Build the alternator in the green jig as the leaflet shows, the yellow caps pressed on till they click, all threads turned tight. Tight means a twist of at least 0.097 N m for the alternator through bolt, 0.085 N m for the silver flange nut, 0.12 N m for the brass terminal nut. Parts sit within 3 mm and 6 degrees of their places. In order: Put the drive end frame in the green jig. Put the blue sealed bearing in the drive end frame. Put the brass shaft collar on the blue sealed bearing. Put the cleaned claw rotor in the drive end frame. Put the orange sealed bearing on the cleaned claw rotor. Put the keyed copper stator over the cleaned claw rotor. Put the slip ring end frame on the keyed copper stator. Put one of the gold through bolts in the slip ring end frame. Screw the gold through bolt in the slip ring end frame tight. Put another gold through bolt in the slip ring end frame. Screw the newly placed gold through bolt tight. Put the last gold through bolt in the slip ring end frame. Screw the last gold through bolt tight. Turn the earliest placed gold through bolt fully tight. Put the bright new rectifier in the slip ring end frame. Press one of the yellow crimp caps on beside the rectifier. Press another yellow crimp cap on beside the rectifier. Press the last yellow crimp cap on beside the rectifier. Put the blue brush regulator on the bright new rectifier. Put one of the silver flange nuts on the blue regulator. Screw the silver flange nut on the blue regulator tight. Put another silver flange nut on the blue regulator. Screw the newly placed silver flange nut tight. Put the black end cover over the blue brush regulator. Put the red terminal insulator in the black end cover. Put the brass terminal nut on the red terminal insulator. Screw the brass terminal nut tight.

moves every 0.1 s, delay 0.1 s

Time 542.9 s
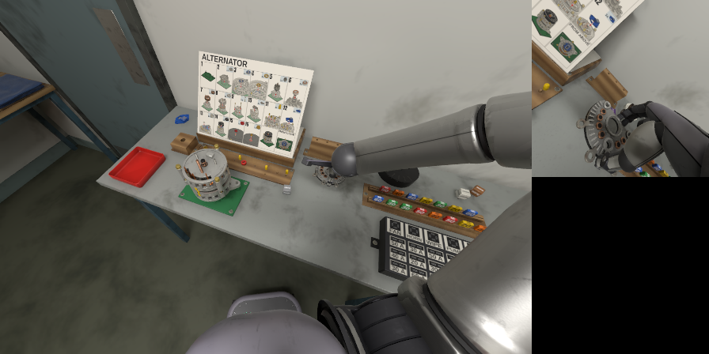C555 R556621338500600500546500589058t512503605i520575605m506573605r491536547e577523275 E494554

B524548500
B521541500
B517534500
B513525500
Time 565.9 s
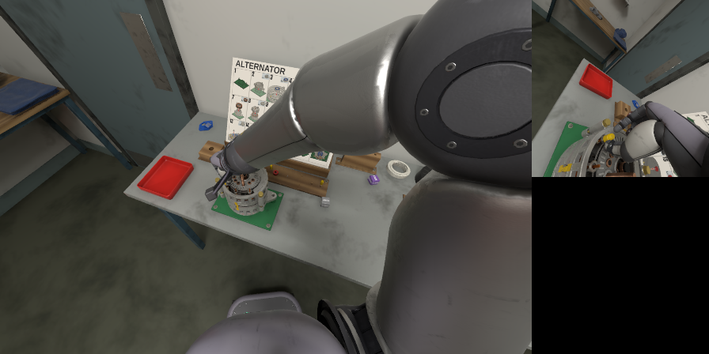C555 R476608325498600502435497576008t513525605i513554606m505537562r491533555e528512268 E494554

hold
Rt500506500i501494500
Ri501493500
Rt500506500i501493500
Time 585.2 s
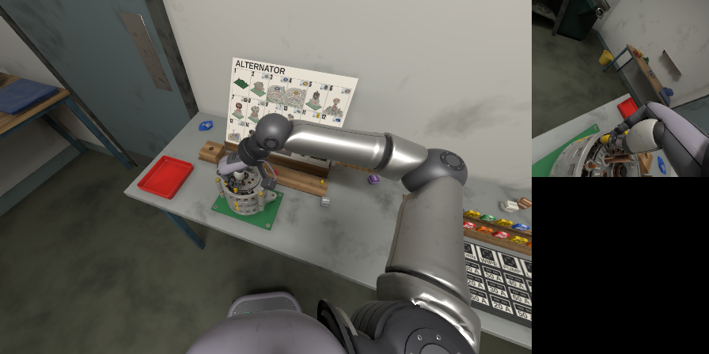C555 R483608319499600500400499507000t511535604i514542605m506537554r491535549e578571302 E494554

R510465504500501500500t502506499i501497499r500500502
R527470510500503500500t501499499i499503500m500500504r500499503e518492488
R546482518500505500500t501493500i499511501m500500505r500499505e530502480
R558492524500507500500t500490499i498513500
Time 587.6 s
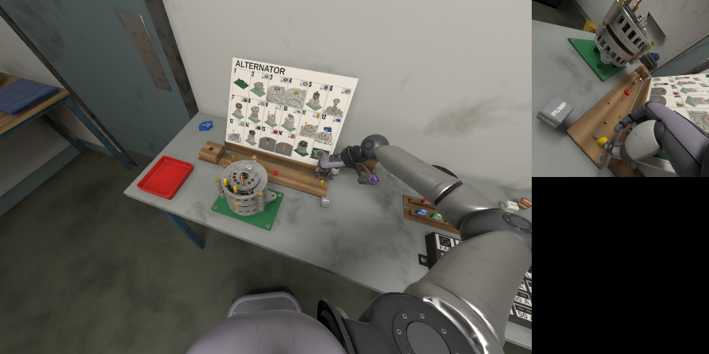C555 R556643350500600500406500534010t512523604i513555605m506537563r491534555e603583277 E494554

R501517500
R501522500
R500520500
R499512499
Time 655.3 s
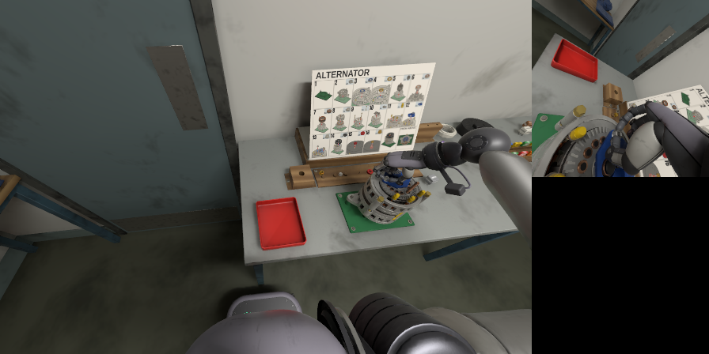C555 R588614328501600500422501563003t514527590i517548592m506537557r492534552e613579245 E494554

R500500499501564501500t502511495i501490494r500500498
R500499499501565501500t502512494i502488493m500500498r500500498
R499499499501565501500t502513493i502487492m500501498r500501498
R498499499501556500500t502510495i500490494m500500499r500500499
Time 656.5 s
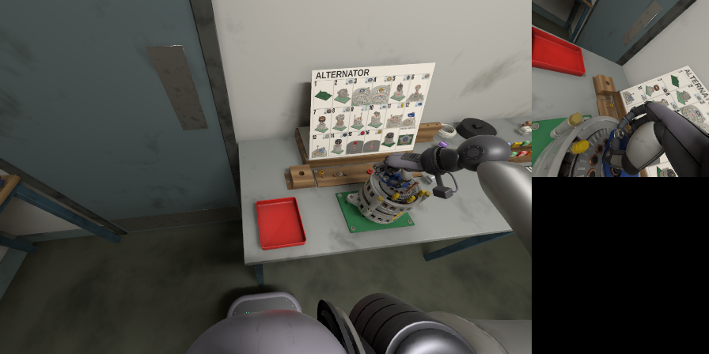C555 R588614328501600499426501567007t514525591i515552592m506536558r492533553e613580241 E494554

R498498500t500500499i500499499
Rt501502498i501496498r500501499
Rt501508495i502491495m500500498r500500498
Rt502514493i503487493m500500497r500500497
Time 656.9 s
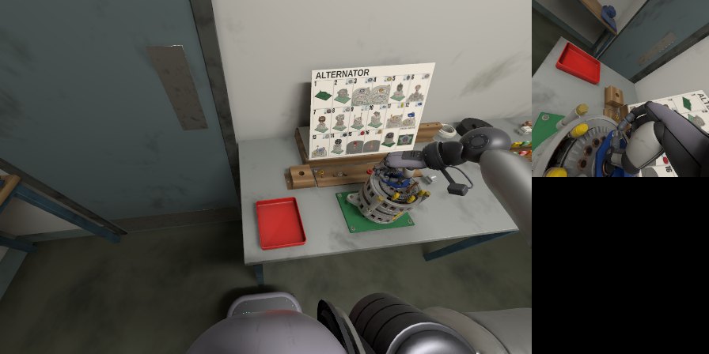C555 R588614328500600501414499551004t515526590i515550591m506537562r492534555e613578246 E494554

Rt501511495i502490495
R499500500500503499500t500508496i501493496m500500497r500500498
R499500500499522499500t500506497i501495497r500500498
R499501499499546499500m500500497r500500498
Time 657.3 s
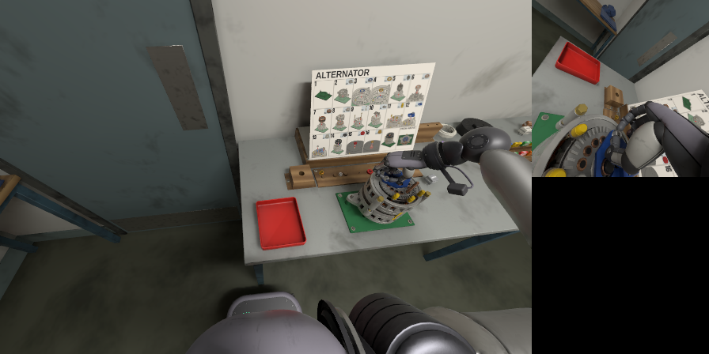C555 R588614328500600501415500553003t515527590i516549591m506537558r492534552e613578245 E494554

R500500500500565500500i501495498r500500498
R500500499501573501500t501507497m500500497r500500498
R499499499502575501500t502509496i502492496r500500498
R499499499502574501500m500500498
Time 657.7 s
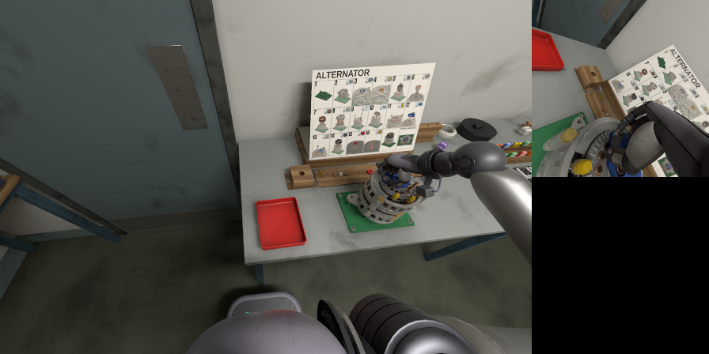C555 R589614328501600499466501594003t514527590i515550591m506537555r492534550e613581237 E494554

R499499500502543500500t500504498i500496498m499500500
R498499500501497500500t500499500i499500500m500500501r500500501
R498500500500456500500t500497500i499502500
R499500500499434500500t500496500i499503500
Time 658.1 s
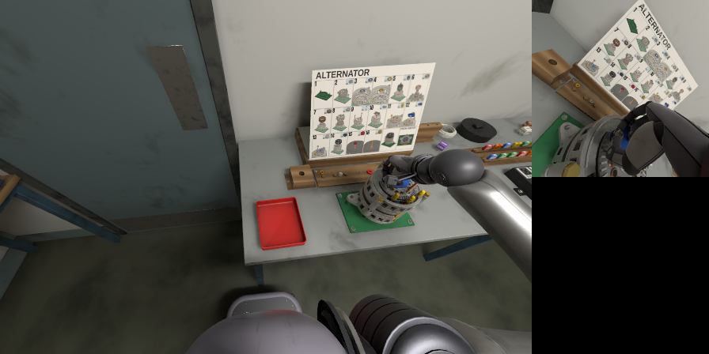C555 R588614328500600499504501600004t514527590i515550591m505537555r492534549e613581235 E494554

R499499501500426500500m500500501
R499498502501423500500t500499500
R498498502502434501500t501504501i500500501m500500507r500500506
R497498501502457501500i500500501
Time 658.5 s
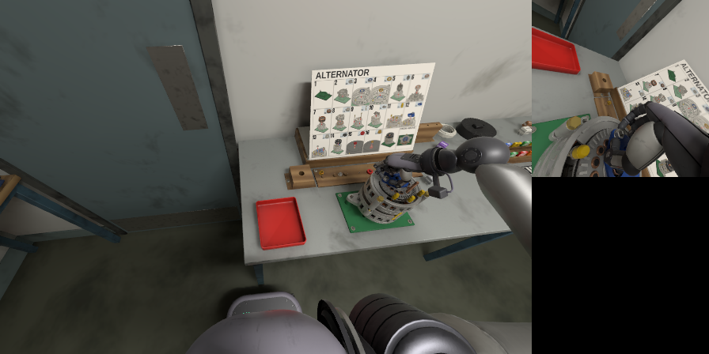C555 R588614328501600499431502572008t514524590i515553591m505537556r492534550e613580239 E494554

hold
R498498499t500500499i500498499
Rt500505497i501494497m500500499r500501499
Rt501510494i502489494m500500497r500500497
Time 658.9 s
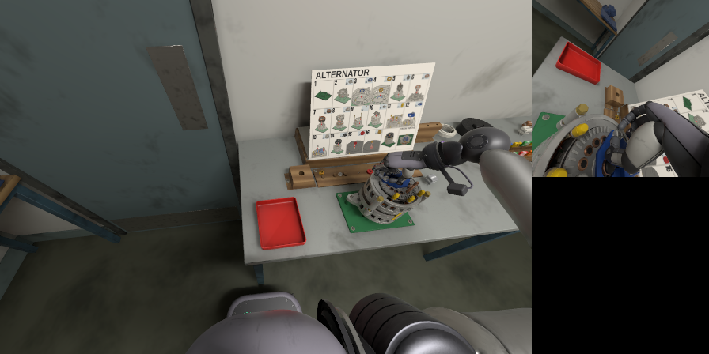C555 R588614328500600501414500551005t515526591i515552592m506537562r492534556e613578245 E494554

Rt502514492i503487492
Rt501512494i502490495m500500497
R499500500500513500500t501510495i502491496m500500497r500500498
R499500500500536500500t501505497i501496498r500500498
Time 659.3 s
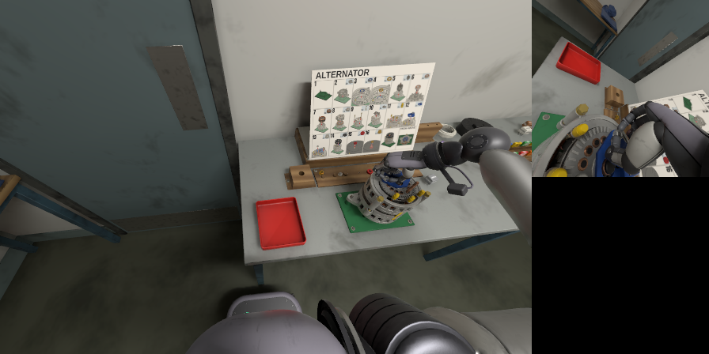C555 R588614328500600501414500552003t515527590i515549590m506537559r492534553e613578245 E494554

R499500500500558500500m500500497r500500498
R499500500500571500500t501506497r500500498
R499500499501575500500t501508497i501493497m500500498r500500498
R499499499501576500500t501510496i501492496m500500498r500500498
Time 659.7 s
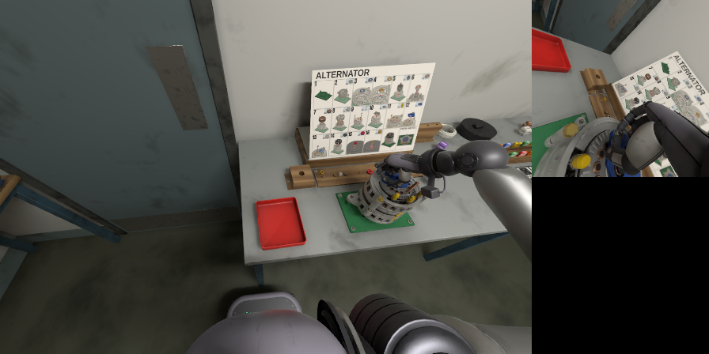C555 R588614328501600499459501591003t514527589i516550590m506537555r492534550e613581238 E494554

R499499500502559501500t501506498i501495498m500500499r500500499
R499499500502516500500t500500499i500499499m500500501r500500501
R499499500501472500500t500498500i500501500
R499500500500441500500t501497500i500503500
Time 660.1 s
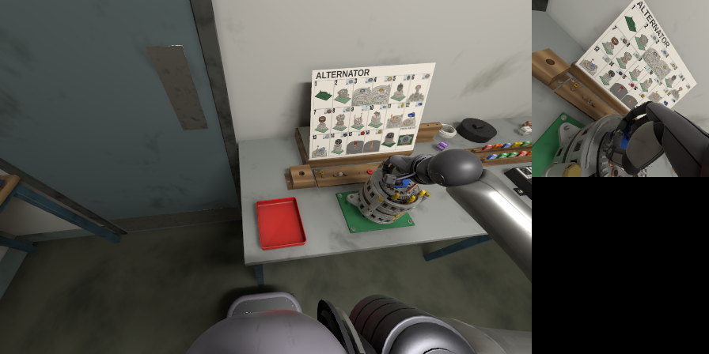C555 R588614328500600500509500600003t514527589i516550591m506537555r492534550e613580236 E494554

R499500501500428500500
R499499502501424500500t500498500
R498498502501427500500t500504501i500496501m500500507r500500505
R498498501501447501500t500504501
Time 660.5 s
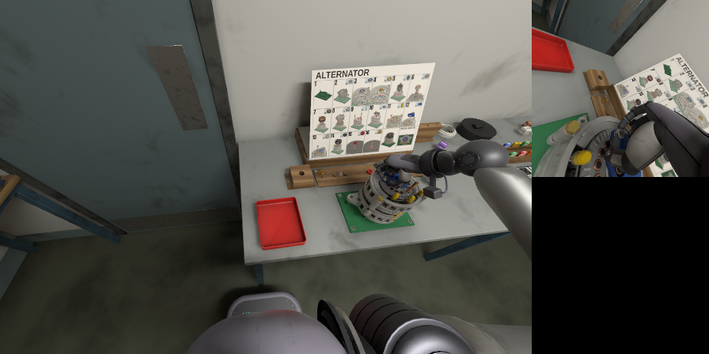C555 R588615328501600499438501578007t515525590i516553591m506537556r492534551e613580238 E494554

hold
R498498500t500499500i499500500
R498499500501497500500t501505496i501494496m500500499r500500499
Rt501511493i502489492m500500497r500500497
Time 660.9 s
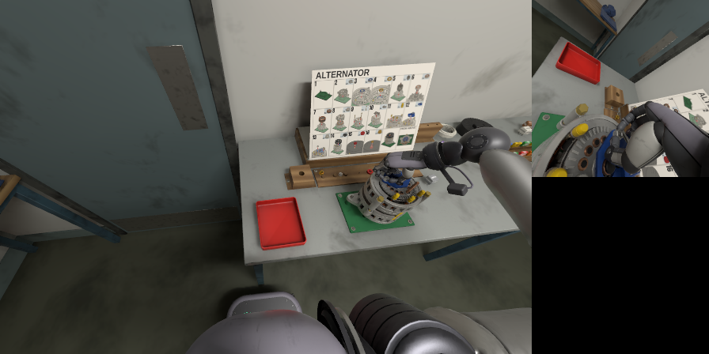C555 R588614328500600500414500552005t515526591i515550592m506537562r492534555e613578245 E494554

R499499500500505500500t501513493i502488493
R499499500500527499500t501510495i502491495m500500497
R499499499499551499500t501511495i501490495m500500497r500500498
R499499498500568500500t502513494i498490494r500500498
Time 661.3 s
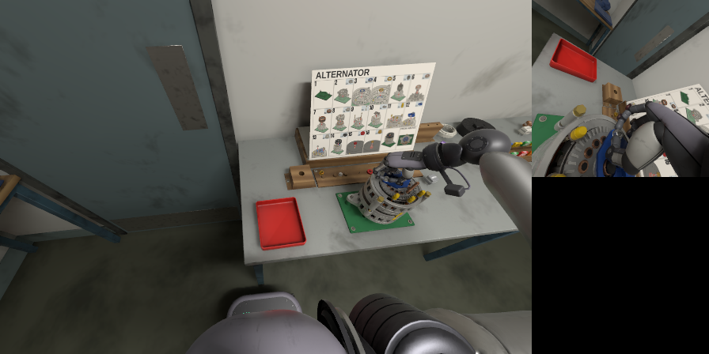C555 R588614328500600500422500562003t514527590i519548591m506537559r492534552e613578244 E494554

R499499499501574500500t502515492i500487492m500500497r500500498
R500499499502575500500t503516491i502486491r500500498
R500499500502571500500t502513493i502488493
R499499500502534501500t501505498i501495498m500500501r500501500
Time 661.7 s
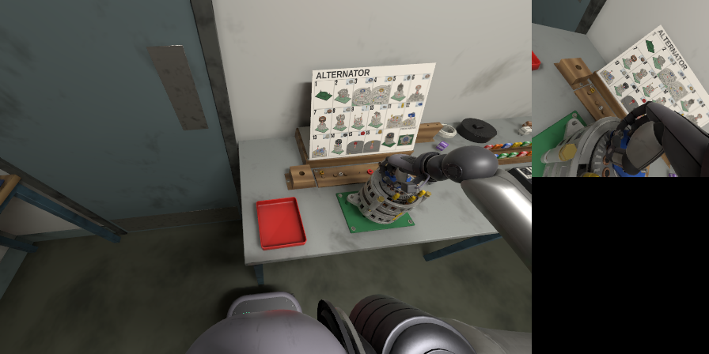C555 R588614328501600499491501600003t514527590i515549592m506537556r492534550e613581235 E494554

R498500500501489501500t500499500i499500500r500500501
R498500500500450500500t500497500i496503500
R499500500500432500500t500496500i498503500
R500499501501425500500t500496500i499504500
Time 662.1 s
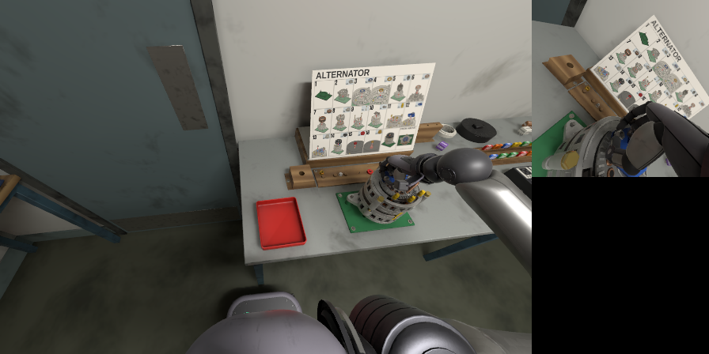C555 R588615328500600499483502598005t514526590i516551592m506537557r492534550e613580235 E494554

R499499501501423500500t500498500
R498498502502438500500i499502500
R497498501501462501500i499502500m500500501r500500501
R498497501501483501500m500500503r500500503
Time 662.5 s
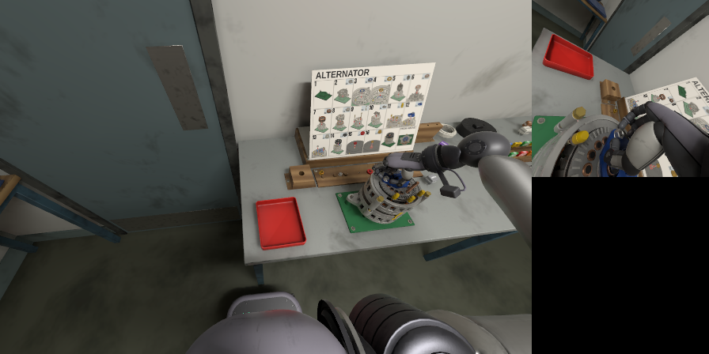C555 R588614328501600500419501558009t514524590i515554592m506537557r492534551e613579243 E494554

hold
R499499499
Rm500500502r500500501
R499500500500498500500r500500501
R499500500500491499500m500500502r500500502
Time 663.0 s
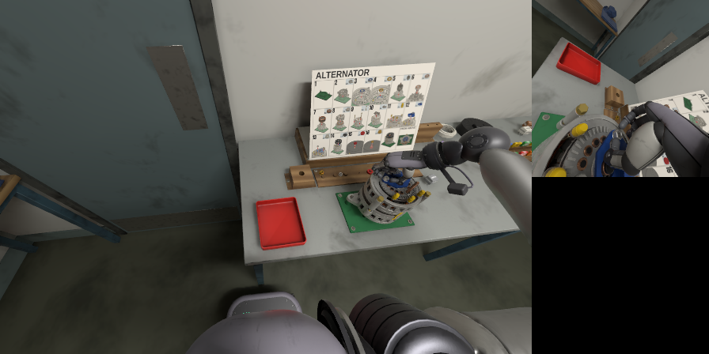C555 R588614328500600500414500551010t514524590i514555592m506537560r492534553e613578246 E494554

R499500500500486499500t501504501i501495500
R499499500500487499500
Ri501495500
Rt500499500i501495500
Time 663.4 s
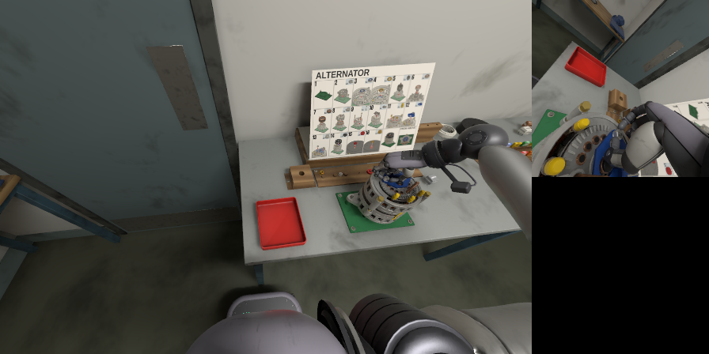C555 R588614328500600500409500541006t515526591i515552592m506537562r492534555e613577248 E494554

Rt499498499i500495500
Rt500502498i500496498
R499500500t501509495i502492494m500500498r500500498
Rt501511495i502491493m500500497
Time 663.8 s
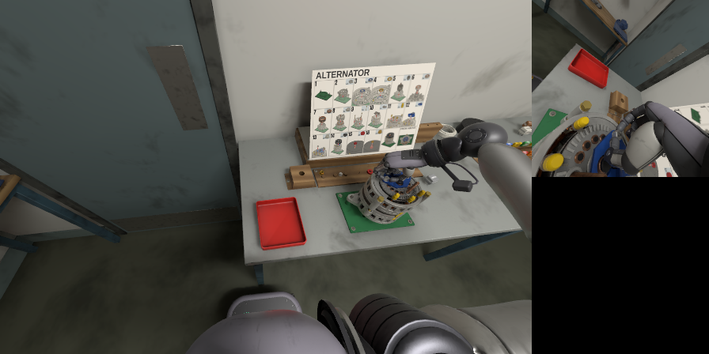C555 R588614328501600500408500539005t514525590i515548592m506537562r492534555e613577249 E494554

R500500500500506500500t501509497i502492496r500500497
R499500499500524500500i501491496m500500497
R500500500500544500500t501507498i501493497m500500497r500500498
R500500499500558500500t501508497i500492496r500500498
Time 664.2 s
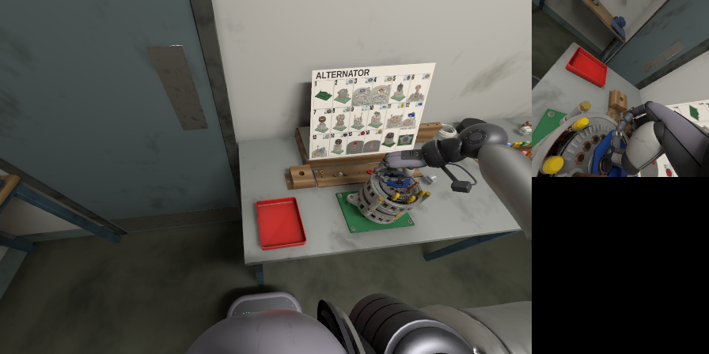C555 R588614328501600500411501545003t515527590i517548592m506537559r492534553e613577247 E494554

R500500499501564500500t501510496i500490495m500500497r500500498
R500500499501566501500t502511494i502489493r500500498
R500500499501566501500t502513493i503487492m500500498r500500498
R499500499501566501500t502514493i503486491m500500498r500500498
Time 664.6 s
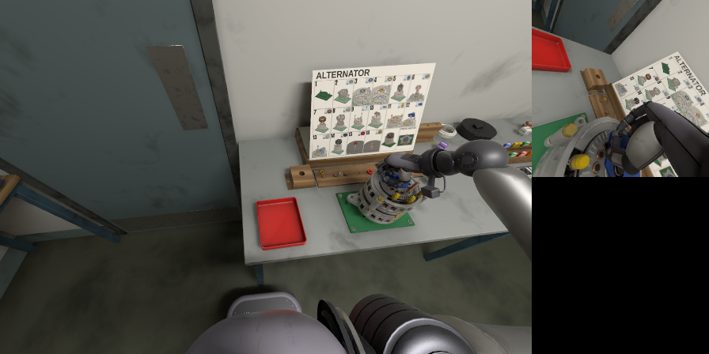C555 R589614328501600499457501590003t514527590i515549592m506537555r492534550e613580237 E494554

R499499499502553500500t501510496i502490495m500500499
R498499499501514500500t500502499i500497499m500500501r500500501
R498500499501473500500t500499500i499501500
R498500499500442500500t500497500i499502500
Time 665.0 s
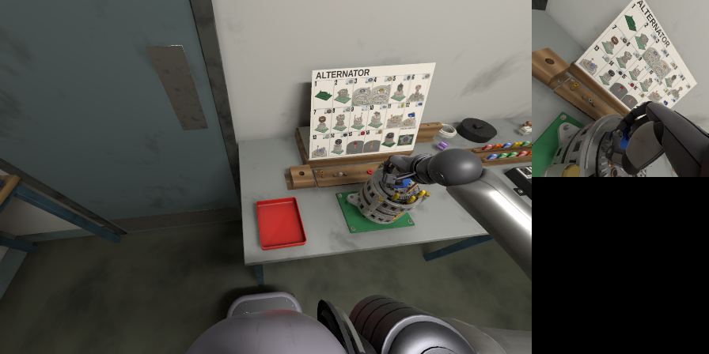C555 R589614328500600500514500599003t514527590i515549592m506537554r492534549e613580236 E494554

R499500500500429500500t500495500i499503499
R499499501500424500500i500503500
R499499501501426501500t500504500i500499499m499500507r500500506
R498498502502445501500t500504500i500499500
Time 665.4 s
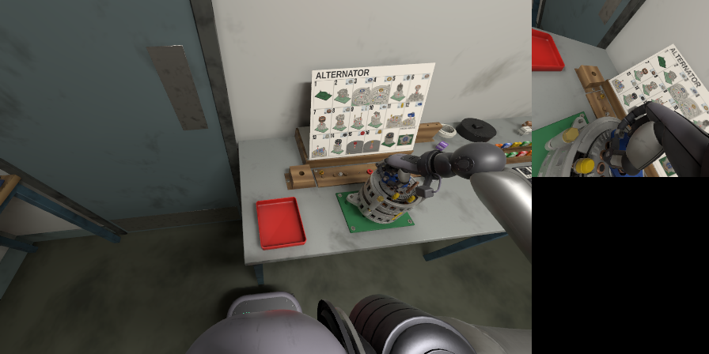C555 R589615328501600498448502585009t514523590i515552592m506537555r492534550e613580238 E494554

R498498501502468501500i500499500
Rt500503500i500501500
Rt500502499i500497499r500500499
Rt501508496i502491496m500500498r500500498
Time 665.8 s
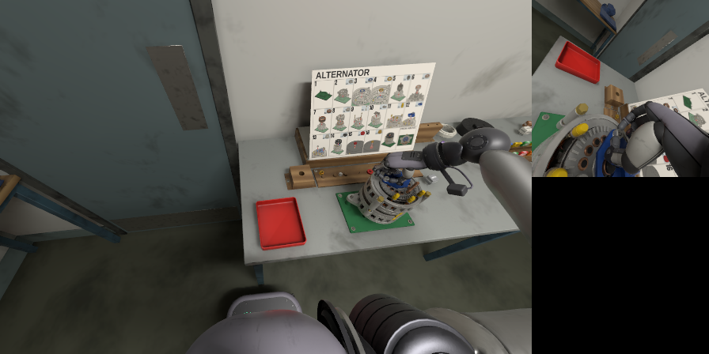C555 R588614328500600500414500552005t515526591i515552592m505537562r492534556e613578245 E494554

Rt502513492i503486492m500500497r500500497
Rt501512493i502488493
R498499500500504500500t500507496i501493496m500500497r500500498
R499499500499525500500t501505497i500494497r500500498
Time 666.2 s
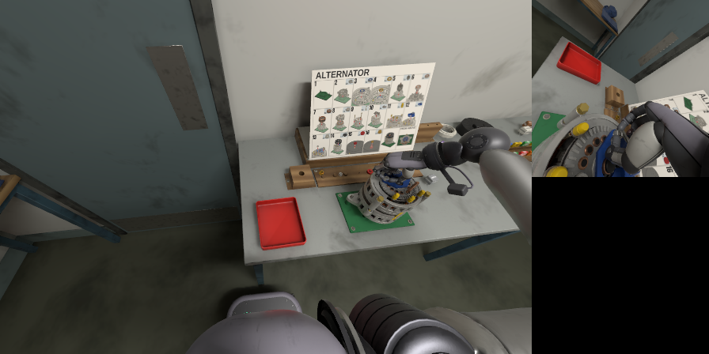C555 R588614328500600501414500551003t515528590i516550591m505537559r492534553e613578245 E494554

R499499499500549499500t502507496i498494496m501500497r500500498
R499499499500566499500t502507497i500495497r500500498
R499499499501572500500m500500498r500500498
R499499499502572501500t502508496i501493496m500500498r500500498
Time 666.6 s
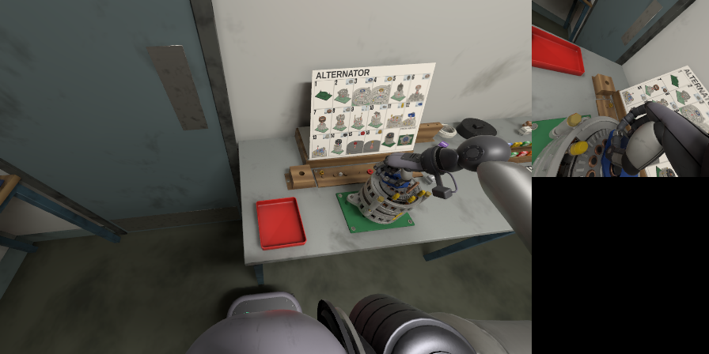C555 R589614328501600499441502581003t514527590i516549591m506537556r492534551e613580239 E494554

R499499499502572501500t502509496i501492496m500500498r500500498
R499498500502544500500t501504498i500496498m500500499r500500499
R498499500501500500500t500499500i500499500m500500501r500500501
R498499500500459500500t500498500i500502500
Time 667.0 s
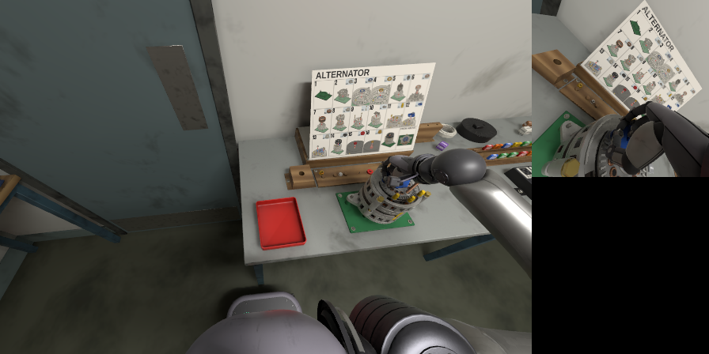C555 R589614328500600499512501599003t514528590i516550591m506537554r492534549e613580235 E494554

R499499500500436500500t500497500i500503500
R499499501500429500500
R499499502501425500500
R498498502501432500500t500504501i499496501m500500507r500500506
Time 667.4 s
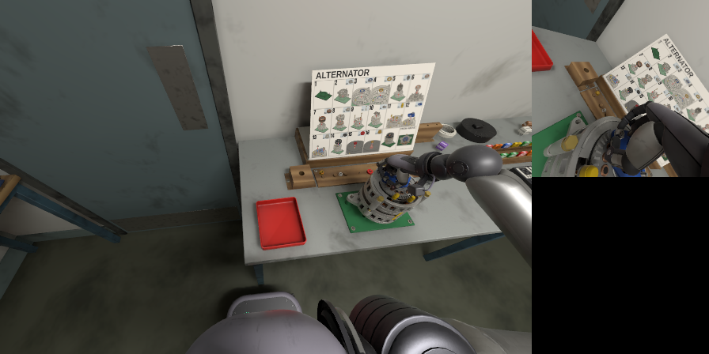C555 R588615328500600499460502592007t514525589i516553591m505537555r492534550e613580236 E494554

R498498501502452501500t500504501
Ri500496501
Rt500499499i500499499
Rt501506497i502493496m500500499r500500499
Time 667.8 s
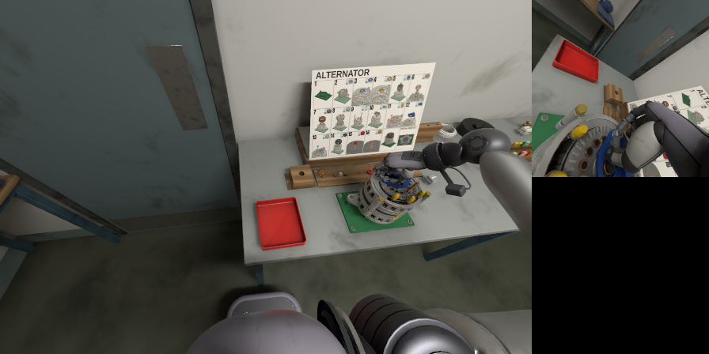C555 R588614328500600500415500553004t515527591i515550592m505537562r492534555e613578245 E494554

Rt501512493i502488492m500500497r500500497
R499500500499509500500t501509496i502491495
R499500500499532499500t501507496i501493496m500500497
R500500500500554499500t501506497m500500497r500500498
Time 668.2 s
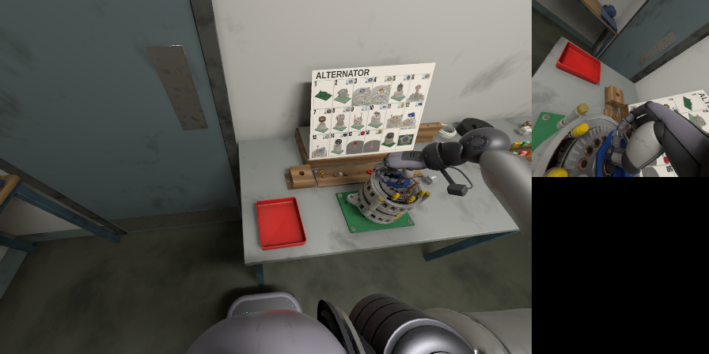C555 R588614328500600500415500553003t515527590i515549591m506537560r492534553e613578245 E494554

R500499499500568500500i501494497r500500498
R500499499501572500500t501508496i501492496m500500497r500500498
R499499499502572501500t501510496i501490495r500500498
R499499499502567500500t501509496i501491495
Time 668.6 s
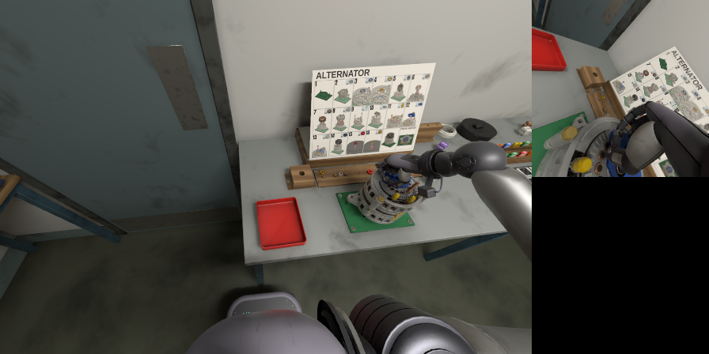C555 R589614328501600498464502593003t514527590i516549591m506537556r492534551e613580236 E494554

R499499500502532500500t500503499i501496499m500500501r500501500
R499499500501489500500t500499500i501500500r500500501
R499499500500453500500t500498500i500502500
R499499500500435500500t500496500i500504500
